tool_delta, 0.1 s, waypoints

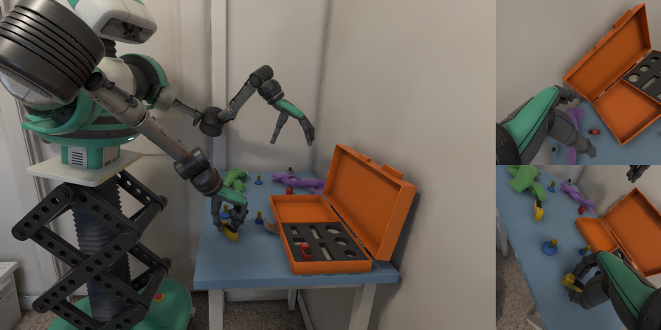R -44 384 649, -1 100 -1, 81 1 59, 30, tips 15 25 124, 24 69 125, 7 70 125, -10 40 66, -21 39 59. L 145 197 856, 0 100 0, -100 0 8, 96, tips 15 12 123, 21 -106 124, 4 -106 125, -13 -107 122, -28 -104 102. Base. Camera 1175, 1 31 95, 100 -3 0

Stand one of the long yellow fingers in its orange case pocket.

R500500504500500500501t500499500i500500500m500500500r500500499l500500500 L500500501500500500500 B500500500
